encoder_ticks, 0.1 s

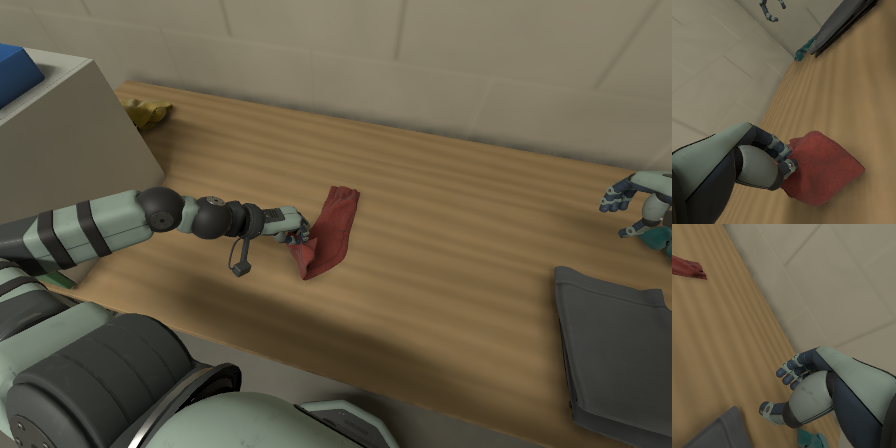R joints 147 29 16 97 12 -21 -45, 574 -235 253, -1 0 -100, 90 43 -1, 36, tips 13 15 104, 18 63 106, 3 63 105, -11 64 102. L joints 147 98 17 130 30 9 -103, 408 262 87, 19 -14 -97, -78 58 -23, 0, tips 15 -38 102, 18 -49 106, 5 -47 105, -11 -41 102. Torso joints 729. Base. Head 26 54. Camera 119 33 652, 52 25 -82, 43 -90 0
3719,2378,2228,3149,2189,1815,1538,36,13,15,104,18,63,106,3,63,105,-11,64,102,3723,3162,2236,3527,2389,2152,873,0,15,-38,102,18,-49,106,5,-47,105,-11,-41,102,729,0,0,2048,2341,2668

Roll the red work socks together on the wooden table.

3717,2377,2229,3147,2188,1815,1538,36,13,15,104,18,63,105,3,63,105,-10,64,102,3680,3245,2328,3539,2460,2132,830,0,18,-65,84,16,-26,94,4,-36,100,-11,-41,102,729,0,0,2048,2340,2668
